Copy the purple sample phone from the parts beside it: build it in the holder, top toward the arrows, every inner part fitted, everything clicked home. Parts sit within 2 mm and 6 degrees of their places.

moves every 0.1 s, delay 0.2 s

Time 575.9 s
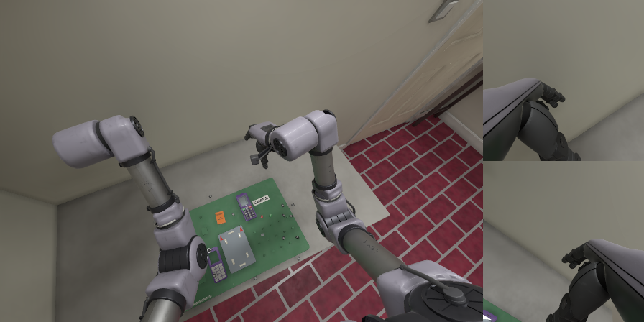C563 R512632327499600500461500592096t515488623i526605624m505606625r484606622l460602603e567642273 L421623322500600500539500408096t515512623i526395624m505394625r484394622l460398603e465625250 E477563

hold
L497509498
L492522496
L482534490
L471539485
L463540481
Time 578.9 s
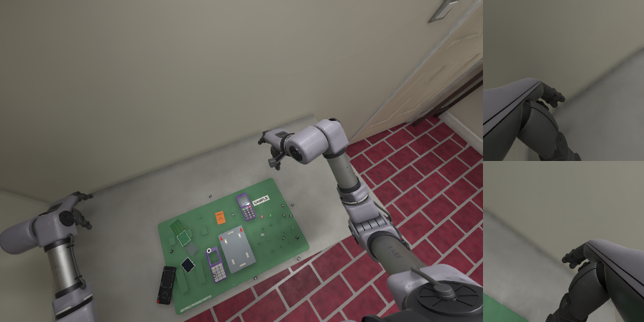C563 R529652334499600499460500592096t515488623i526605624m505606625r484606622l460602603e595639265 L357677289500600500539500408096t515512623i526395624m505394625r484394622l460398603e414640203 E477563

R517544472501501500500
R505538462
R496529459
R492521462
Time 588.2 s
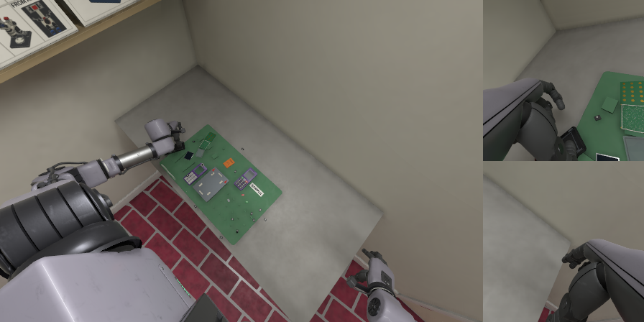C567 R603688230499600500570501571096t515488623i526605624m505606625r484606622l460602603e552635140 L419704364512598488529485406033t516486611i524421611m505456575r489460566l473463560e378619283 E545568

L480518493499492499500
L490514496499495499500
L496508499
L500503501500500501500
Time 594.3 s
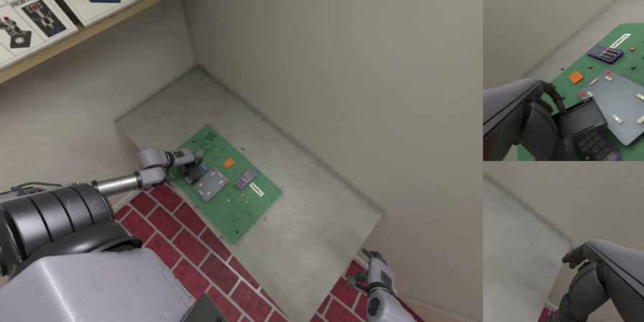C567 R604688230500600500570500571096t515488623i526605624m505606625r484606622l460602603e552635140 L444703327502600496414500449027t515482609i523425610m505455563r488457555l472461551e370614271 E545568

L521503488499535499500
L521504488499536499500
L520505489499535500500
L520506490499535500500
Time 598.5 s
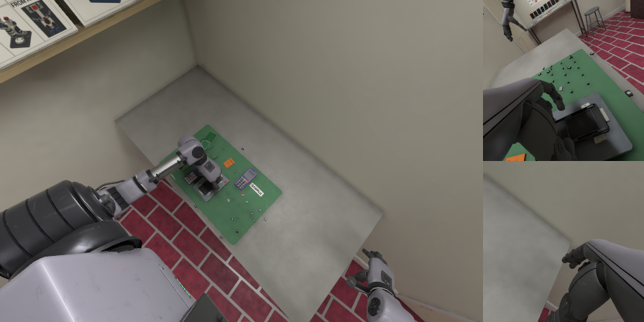C567 R604688230500600500570500571096t515488623i526605624m505606625r484606622l460602603e552635140 L464710313492599493420498560025t515481609i523426610m505456574r489460566l473462559e401640275 E545568

Lt501498499i500503499m500500499r500500499l500500499
Lt500501500i500502500m500500501r500501500l500501500
Lt501500500i500501500m500500501l500500501
Lt500498499i500503499m500500499r500500499l500500499
Lt500499500i500501500m500500499r500499500l500499500
L500501500500500499500t500499500i500502500
L501507499501501497500i500499501m500500501r500500501l500500501
L501513498502501496500
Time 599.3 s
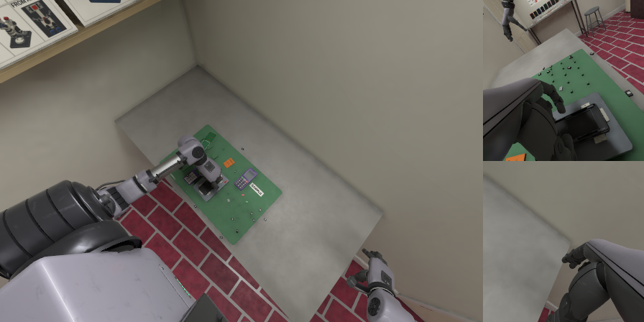C567 R604688230500600500570500571096t515488623i526605624m505606625r484606622l460602603e552635140 L464710313492599493420498560020t516478608i523430609m505456573r489460565l473462559e401640275 E545568

L501514498502501497500i500499500
L501510499
hold
L500503500t499500501
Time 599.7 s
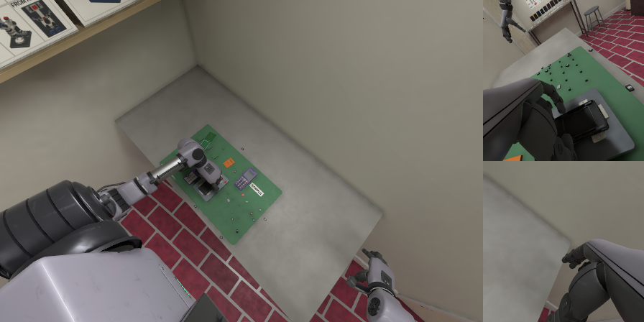C567 R604688230500600500570500571096t515488623i526605624m505606625r484606622l460602603e552635140 L464715313496600495421500562020t516478608i523430609m505456574r489460566l473462560e402641273 E545568

hold
hold
L500498500
L500493500i500500501
L500487500
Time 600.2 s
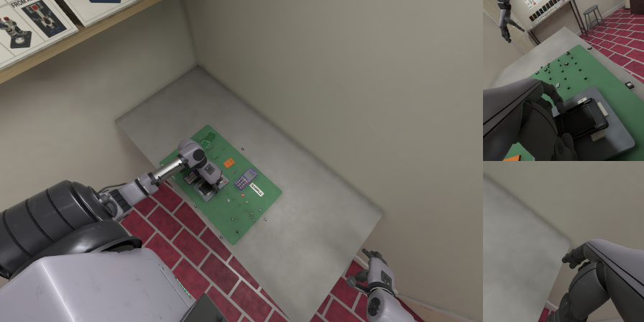C567 R604688230500600500570500571096t515488623i526605624m505606625r484606622l460602603e552635140 L464715313496600496421500562020t516478608i523430609m505456574r489460566l473462560e402641273 E545568

L500485500
L500490500
L501496500
hold
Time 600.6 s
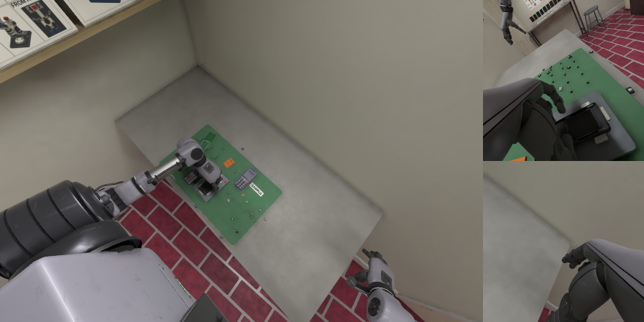C567 R604688230500600500570500571096t515488623i526605624m505606625r484606622l460602603e552635140 L464710313496600496421500562020t515478609i523430610m505456574r489460566l473462560e399639274 E545568

hold
L500496500t500501500i500498500
L500491501500499500500t500505500i500495500
L503488506500492500500t500508502i501492502
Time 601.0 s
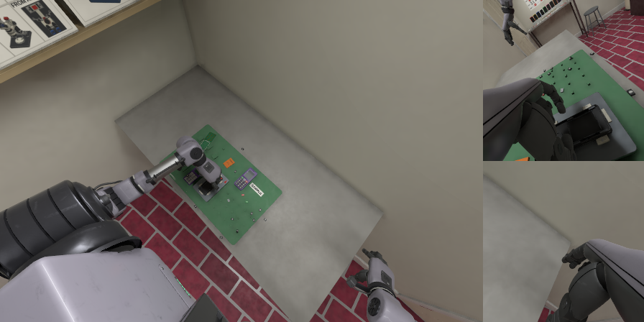C567 R604688230500600500570500571096t515488623i526605624m505606625r484606622l460602603e552635140 L464709313496600496421500562020t515478609i523429610m505456574r489460566l473462560e398639274 E545568

L507489511500484500500
L510491515500476500500t500504501
L513493519500471500500
L515496522500467499500
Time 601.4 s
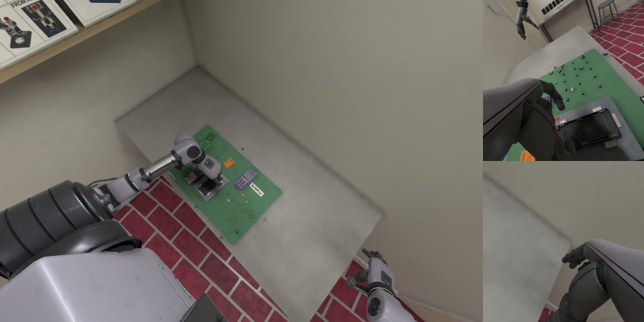C567 R604688230500600500570500571096t515488623i526605624m505606625r484606622l460602603e552635140 L467704317497600495410500543032t515486611i524422612m505456574r489460566l473462560e395636276 E545568

L516498523501465499500
L516500523501464500500
L516501523501464500500
L517503524501464500500
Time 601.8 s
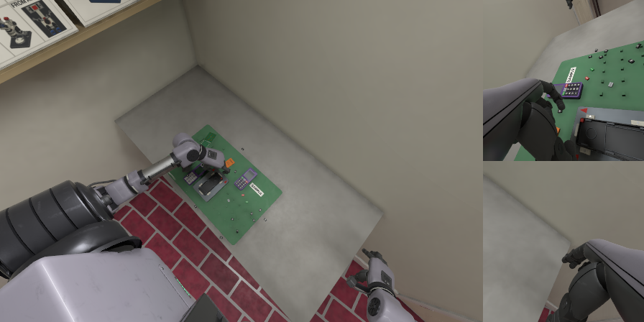C567 R604688230500600500570500571096t515488623i526605624m505606625r484606622l460602603e552635140 L474703327500600494400500494032t515486610i524421612m505456574r489460566l473462560e396638272 E545568

L517505523501465500500
L516507521501468500500
L513509517501472500500
L509513514501478501500
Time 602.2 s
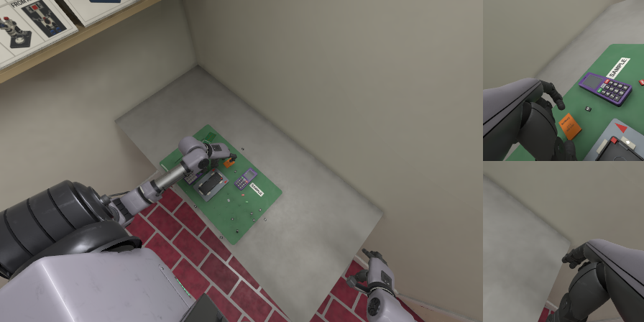C567 R604688230500600500570500571096t515488623i526605624m505606625r484606622l460602603e552635140 L480705336503600494415500447032t515486610i524421612m505456574r489460566l473462560e408645265 E545568

L507517509501485501500
L504514505501492500500
L501508501
hold
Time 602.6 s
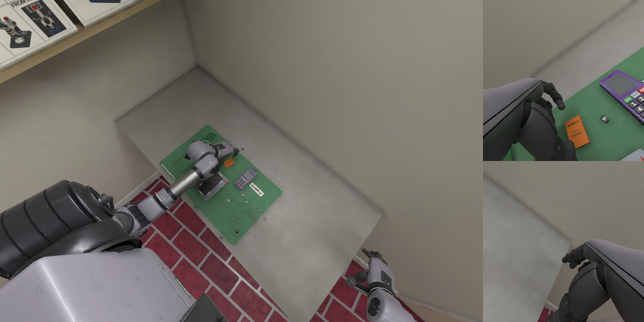C567 R604688230500600500570500571096t515488623i526605624m505606625r484606622l460602603e552635140 L483710341504600495429500429032t515486610i524421612m505456574r489460566l473462560e416648262 E545568

hold
hold
L500510500
L500519500500500501500
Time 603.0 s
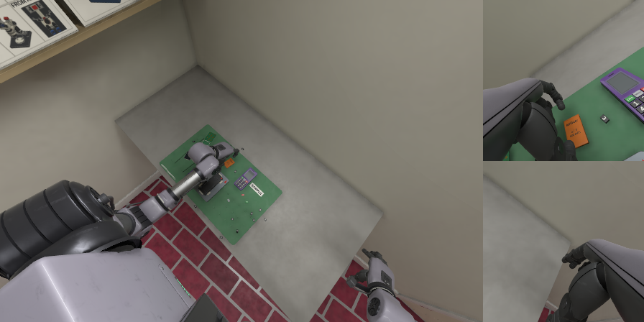C567 R604688230500600500570500571096t515488623i526605624m505606625r484606622l460602603e552635140 L483711341504600496430500429032t515486610i524421612m505456574r489460566l473462560e417648261 E545568

L501519500
L500513500
L500506500
hold
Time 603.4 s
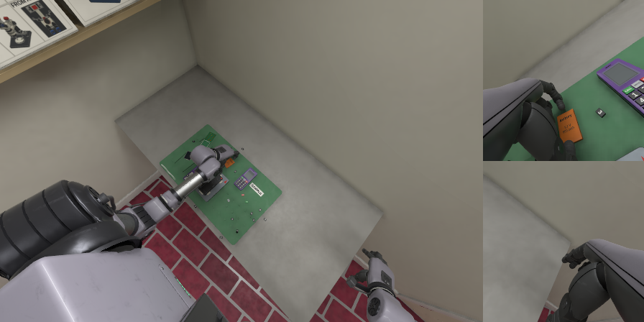C567 R604688230500600500570500571096t515488623i526605624m505606625r484606622l460602603e552635140 L483718341504600496430500429032t515486610i524421612m505456574r489460566l473462560e420649261 E545568

hold
hold
Lt500497498i500503498
Lt500495498i499504498
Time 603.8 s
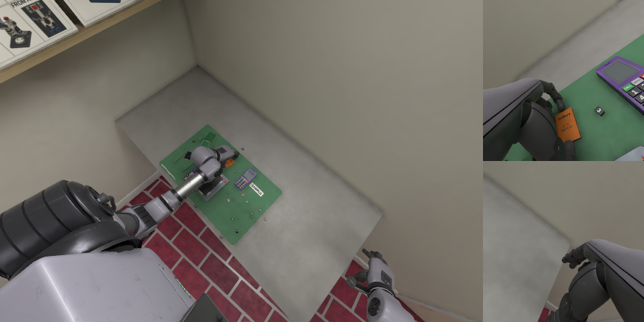C567 R604688230500600500570500571096t515488623i526605624m505606625r484606622l460602603e552635140 L483718341504600496430500429032t515486610i524421612m505456574r489460566l473462560e420649261 E545568

hold
Lt500496499i499504499
Li500502499m500500499l500500499
Lt501494499i500505498m500500497r500500497l500500497
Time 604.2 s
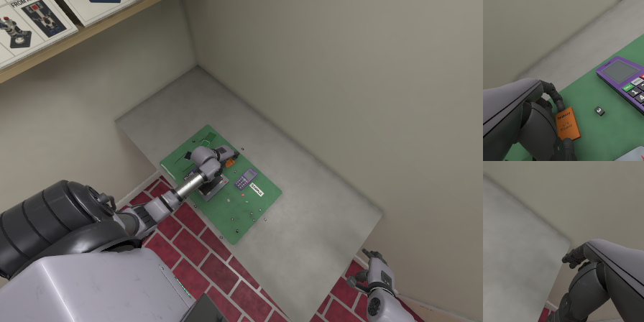C567 R604688230500600500570500571096t515488623i526605624m505606625r484606622l460602603e552635140 L483718341504600496430500429028t515483608i524424610m505456574r489460566l473462560e420649261 E545568

L500498500i500504499
L500494500m500500497r500500497
L498486498m500500497r500500497l500500498
L496475495
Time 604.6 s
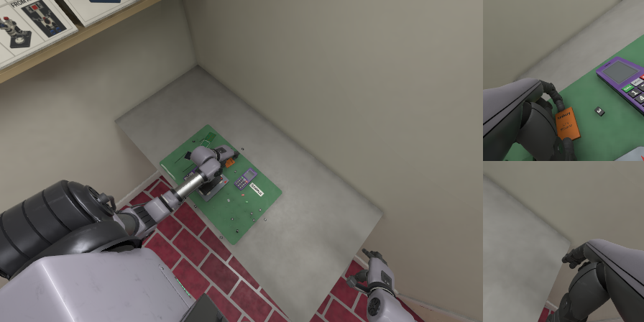C567 R604688230500600500570500571096t515488623i526605624m505606625r484606622l460602603e552635140 L483717341504600496430500429027t515482608i524424610m505456571r489460563l473462557e420649261 E545568

L489470486500499500500m500500497r500500497l500500498
L479470474500497500500
L469476461500495500500m500500497r500499497l500500498
L463487454500495500500
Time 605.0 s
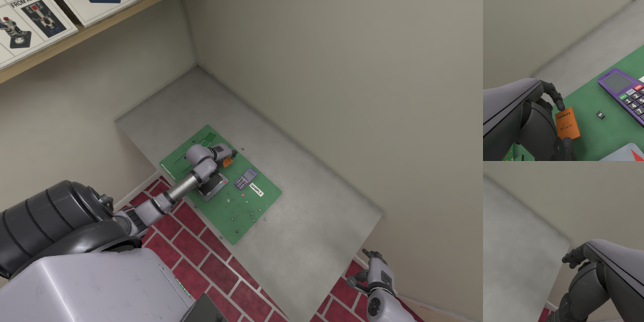C567 R604688230500600500570500571096t515488623i526605624m505606625r484606622l460602603e552635140 L479706335504600497432500427027t515482608i524424610m505456568r489460560l473462555e411646256 E545568

L464498454499495500500i500505498m500500497l500499498
L468508458499496500500m500499498r500499499
L476515468500497500500
L484521479500498500500
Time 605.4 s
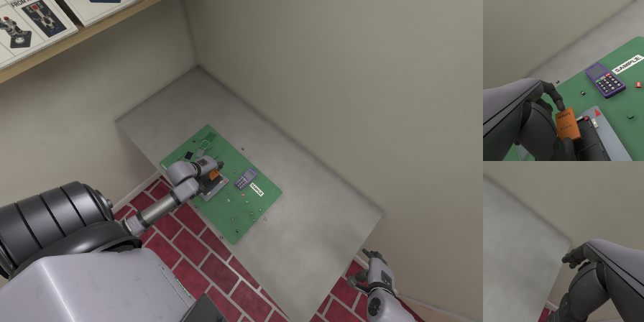C567 R604688230500600500570501571096t515488623i526605624m505606625r484606622l460602603e552635140 L464703316504600497437500422027t515482608i524424610m505456565r488459558l473462553e396638239 E545568

L491521489
L497516496
L499509499
L500504501
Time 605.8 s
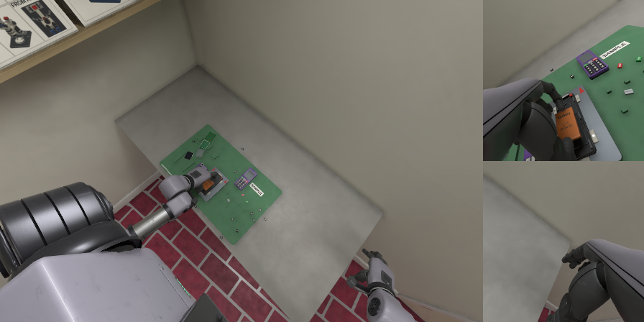C567 R604688230500600500570500571096t515488623i526605624m505606625r484606622l460602603e552635140 L460711310504600497438500421027t515482608i524424610m505455564r488458557l473461553e395636233 E545568

hold
L500500500
hold
L500502500499499498500
L499506501497499496500
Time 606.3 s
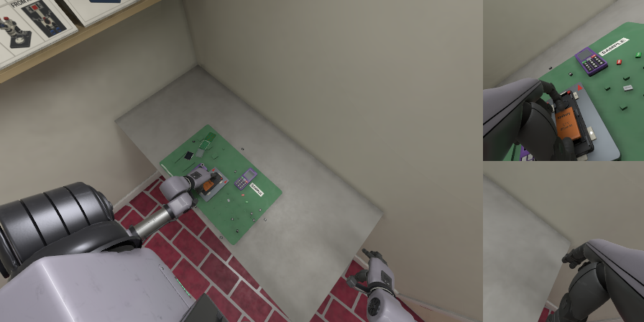C567 R604688230500600500570500571096t515488623i526605624m505606625r484606622l460602603e552635140 L460712310504600497438500421027t515482608i524424610m505455564r488458557l473461553e396636233 E545568

L498507501497499496500
L499504500
L500502500
hold
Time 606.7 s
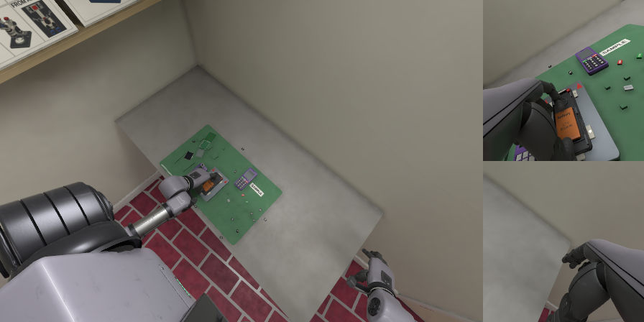C567 R604688230500600500570500571096t515488623i526605624m505606625r484606622l460602603e552635140 L459714310508599494439500420027t515482608i524424610m505455564r488458557l473461553e394636235 E545568

hold
L500500500
hold
hold
L500500499
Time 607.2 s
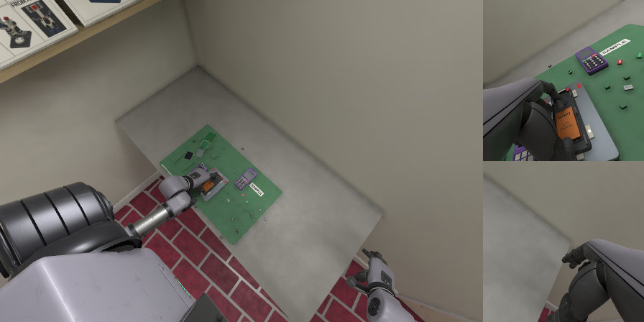C567 R604688230500600500570500571096t515488623i526605624m505606625r484606622l460602603e552635140 L459715310508599494439500420027t515482609i524424610m505455564r488458557l473461553e394636235 E545568

hold
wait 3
Lt501497500i500502500
Lt501500500i500501500
Lt500501500i500499500
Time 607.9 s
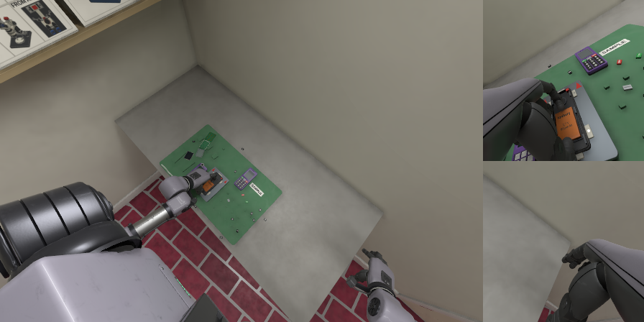C567 R604688230500600500570500571096t515488623i526605624m505606625r484606622l460602603e552635140 L459715310508599494439500420027t515482609i524424610m505455564r488458557l473461553e394636235 E545568

hold
Lt499502500i500498500
Lt500502500m500501504r500501503l500501503
Lm500500506r500501505l500501505
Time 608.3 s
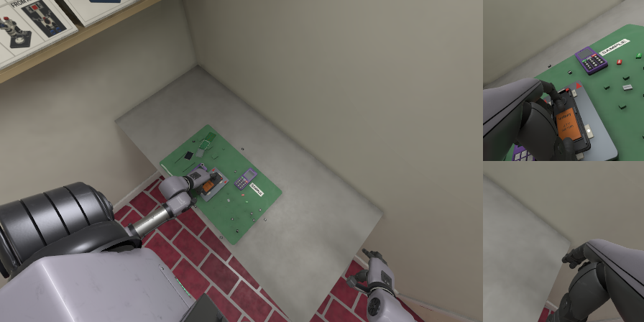C567 R604688230500600500570500571096t515488623i526605624m505606625r484606622l460602603e552635140 L459715310508599494439500420029t515483609i524423610m505455564r488458557l473461553e394636235 E545568

Lm500500506r500501506
L500498500m500500505r500501505l500500504
L500496500m500501504r500501504
L499491500
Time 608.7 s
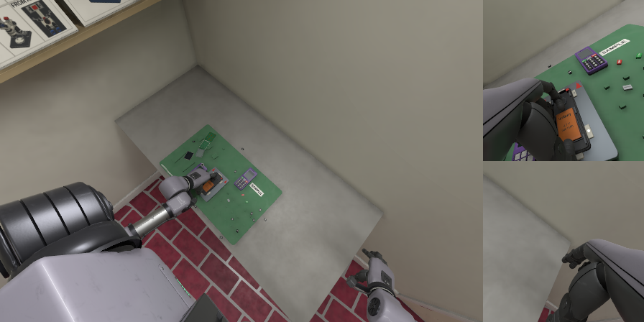C567 R604688230500600500570500571096t515488623i526605624m505606625r484606622l460602603e552635140 L459714310508599494439500420031t515485609i524422610m505456571r489460563l473462558e394636235 E545568

L500485500
L500486500m500500501
hold
hold
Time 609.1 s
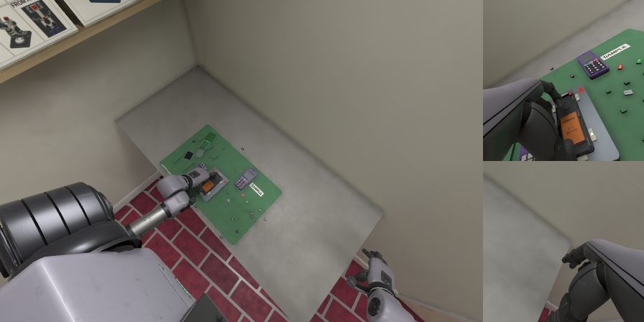C567 R604688230500600500570500571096t515488623i526605624m505606625r484606622l460602603e552635140 L459709310508599494439500420030t515485609i524422610m505457574r489460566l473462559e392634235 E545568

hold
L500496500t500497500i500503500
L499491501500499500500t500493500i499507500
L497488507500493500500t500490500i499510500
L495488515500487500500t500489500i499511500
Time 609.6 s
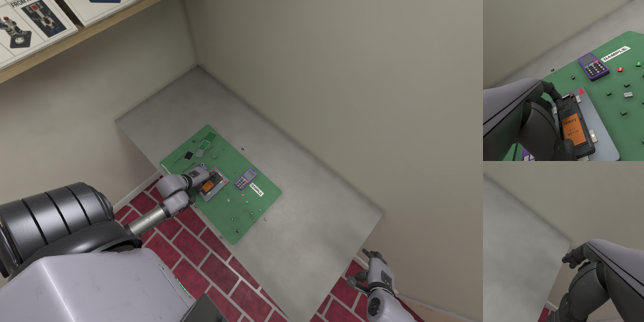C567 R604688230500600500570500571096t515488623i526605624m505606625r484606622l460602603e552635140 L459708310508599494440500420028t515483609i524424610m505457574r489460566l473462559e391634235 E545568

L492490524501480501500t500498499i500501499m500500499
L490494530501475502500t500504500i500501500m500499500
L489498534501471502500t500503500i500502500m500500501
L489501534501470503500t500499500m500500501
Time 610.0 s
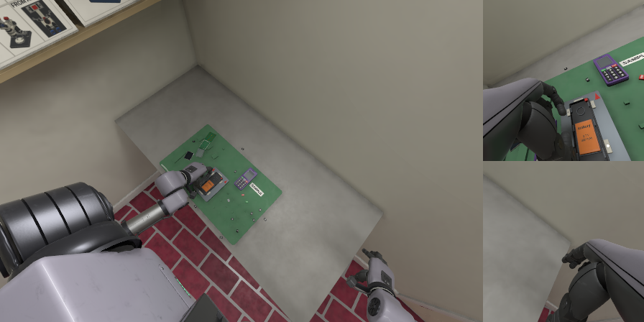C567 R604688230500600500570500571096t515488623i526605624m505606625r484606622l460602603e552635140 L456704318509600496459500409015t515474608i523433609m505457574r489460566l473462559e391635239 E545568

L490504532501472503500t500496500
L491507528500476502500t500495500
L493512521500482502500t500499500i500501500
L495515514500488502500t501497498i500504498m500500498r500500499l500500499
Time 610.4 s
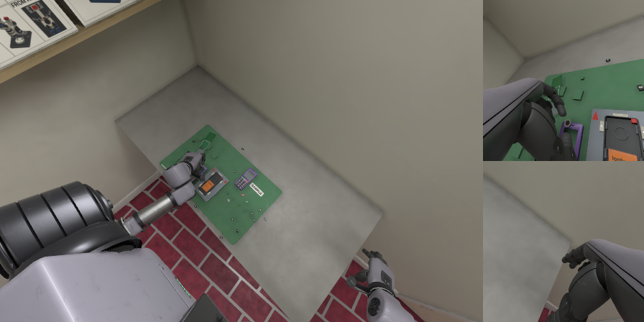C567 R604688230500600500570500571096t515488623i526605624m505606625r484606622l460602603e552635140 L452704331507600500499500400014t515475609i522436610m505456575r489460566l473462559e398640246 E545568

L498512506500494501500t500499500i500501500m500500499r500500501l500500501
L499507502t500499500i500501500r500499500
Lt499499501i500498501m500500501r500500501l500500501
Lt500499500
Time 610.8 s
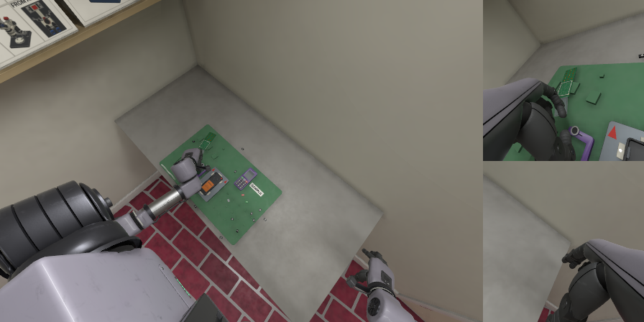C567 R604688230500600500570500571096t515488623i526605624m505606625r484606622l460602603e552635140 L450709337506600500514499401010t516472608i522438609m505456573r489460566l473462559e402643249 E545568

hold
L500501500
hold
L500502500
L501509499
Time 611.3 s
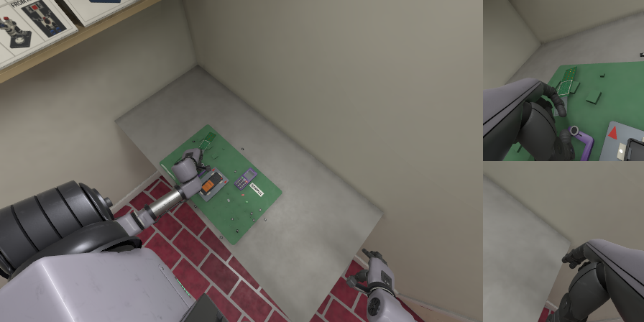C567 R604688230500600500570500571096t515488623i526605624m505606625r484606622l460602603e552635140 L450710337505600500514500401010t516471608i522436609m505456574r489460566l473462560e402643249 E545568

L501516499500501500500
L501516499
L500512500
L500506500
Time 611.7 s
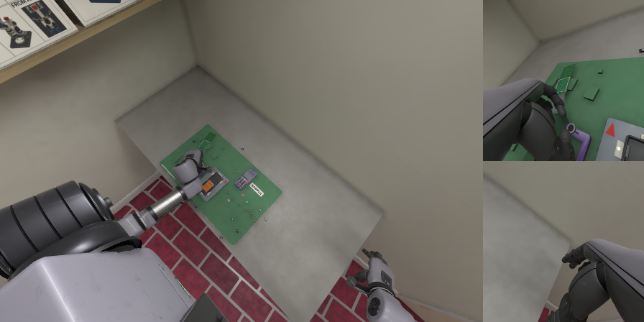C567 R604688230500600500570500571096t515488623i526605624m505606625r484606622l460602603e552635140 L450714336505600500513499401010t516471608i522436609m505456574r489460566l473462560e404644248 E545568

L500503500
hold
hold
hold
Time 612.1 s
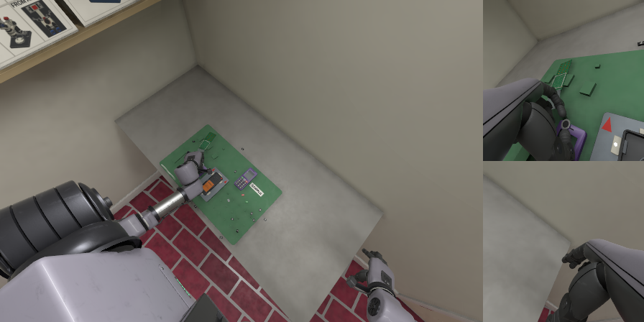C567 R604688230500600500570500571096t515488623i526605624m505606625r484606622l460602603e552635140 L450717336505600500513499401010t516471608i522436609m505456574r489460566l473462560e405644248 E545568

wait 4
Lt500497500i500503500
Lt500495500i500505500
hold
Lt500497500i500505500
Lt500498500i500505500
Lt500502500i500501500
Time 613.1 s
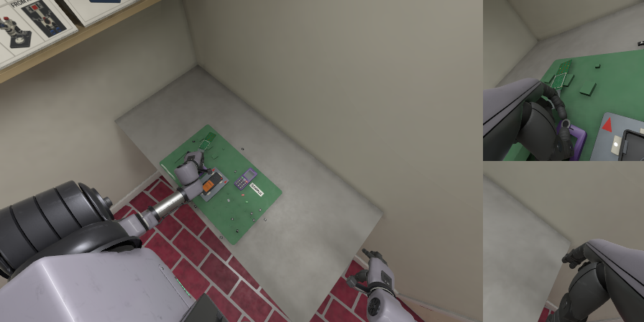C567 R604688230500600500570500571096t515488623i526605624m505606625r484606622l460602603e552635140 L450717336505600500513500401003t516467608i522441610m505456574r489460566l473462560e405644248 E545568

L499500500t500499498i500502498m500500499r500500499l500500499
Lt501497498i500503498m500500497r500500497l500500497
L500498500t501495498i500505498
L501493500m500500497r500500497
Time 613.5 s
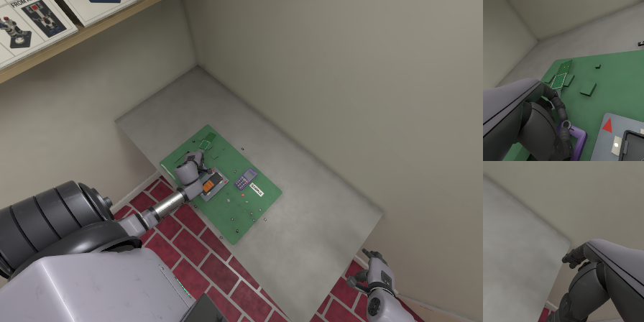C567 R604688230500600500570500571096t515488623i526605624m505606625r484606622l460602603e552635140 L450717336505600500513499401003t515468608i522443609m505456574r489460566l473462559e405644248 E545568

L502485499m500500497r500500497l500500498
L504475496500502500500m500500497r500500497l500500498
L513470487501505500500m500500497r500500497l500500498
L525472475500509500500m500500497r500500497l500500498
